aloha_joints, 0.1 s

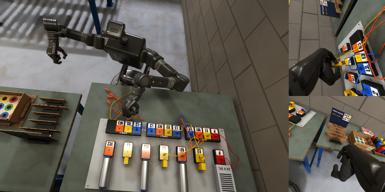R joints 142 83 -73 119 105 -93 47, 421 -320 985, 0 26 -97, 100 0 0, 12, tips 18 27 106, 17 66 108, 7 43 74, -10 40 66, -21 39 59. L joints 129 53 -76 104 68 -78 -9, 632 266 991, 50 47 -73, -70 72 -1, 1, tips 17 -34 107, 19 -56 109, 7 -45 63, -10 -42 56, -22 -42 51. Torso joints 84. Base. Camera 878 362 1742, -47 -9 -88, -33 94 8
[2.247, 0.930, -1.319, 1.818, 1.185, -1.364, -0.162, 0.01, 0.017, -0.034, 0.107, 0.019, -0.056, 0.109, 0.007, -0.045, 0.063, -0.010, -0.042, 0.056, -0.022, -0.042, 0.051, 2.487, 1.448, -1.273, 2.082, 1.825, -1.628, 0.823, 0.13, 0.018, 0.027, 0.106, 0.017, 0.066, 0.108, 0.007, 0.043, 0.074, -0.010, 0.040, 0.066, -0.021, 0.039, 0.059, 0.084, 0.000, 0.000, 0.000]

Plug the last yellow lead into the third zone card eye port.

[2.223, 0.852, -1.388, 1.813, 0.947, -1.390, -0.046, 0.00, 0.021, -0.059, 0.090, 0.024, -0.033, 0.091, 0.007, -0.045, 0.063, -0.010, -0.042, 0.057, -0.022, -0.041, 0.051, 2.487, 1.448, -1.273, 2.083, 1.826, -1.628, 0.823, 0.13, 0.017, 0.027, 0.106, 0.017, 0.067, 0.108, 0.007, 0.043, 0.074, -0.010, 0.040, 0.066, -0.021, 0.039, 0.059, 0.084, 0.000, 0.000, 0.000]
